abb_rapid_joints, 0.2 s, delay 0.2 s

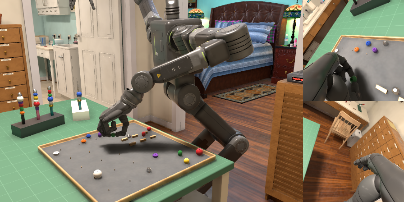R joints 3 129 31 91 120 -77 20, 415 -369 480, 0 0 -100, 100 0 0, 96, tips 15 -12 123, 21 106 124, 4 106 125, -13 107 122, -28 104 102. L joints 65 98 -85 115 75 -31 13, 377 449 35, 0 1 -100, -98 20 0, 5, tips 18 -32 106, 18 -60 108, 7 -45 64, -10 -41 57, -22 -41 51. Torso joints 256. Base. Camera 479 1350 423, -24 -93 -28, -97 26 -1
T_ROB_R: MoveAbsJ [3.4,128.7,31.2,91.2,120.1,-77.5,20.4], vmax, fine, tool0;
T_ROB_R: g_MoveTo 96.0;
T_ROB_R: Set_thumb [14.9,-12.0,123.1];
T_ROB_R: Set_index [21.1,105.6,124.2];
T_ROB_R: Set_middle [3.9,106.3,125.3];
T_ROB_R: Set_ring [-12.5,106.7,121.6];
T_ROB_R: Set_little [-28.2,104.4,102.2];
T_ROB_L: MoveAbsJ [65.4,98.3,-84.7,114.9,74.9,-30.8,12.6], vmax, fine, tool0;
T_ROB_L: g_MoveTo 4.9;
T_ROB_L: Set_thumb [18.0,-32.5,106.2];
T_ROB_L: Set_index [18.4,-60.1,107.9];
T_ROB_L: Set_middle [6.7,-44.6,63.8];
T_ROB_L: Set_ring [-9.9,-40.8,56.5];
T_ROB_L: Set_little [-21.6,-41.0,51.1];
Set_torso [256.0];
Set_base [0.0,0.0,0.0];

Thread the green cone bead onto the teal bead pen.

T_ROB_L: MoveAbsJ [68.4,89.7,-78.2,124.3,62.4,-45.5,32.9], vmax, fine, tool0;
T_ROB_L: g_MoveTo 0.0;
T_ROB_L: Set_thumb [18.0,-36.5,104.2];
T_ROB_L: Set_index [19.1,-55.5,106.0];
T_ROB_L: Set_middle [6.7,-45.0,63.3];
T_ROB_L: Set_ring [-10.0,-41.8,56.1];
T_ROB_L: Set_little [-21.2,-41.0,50.9];
Set_base [-0.2,0.2,0.0];
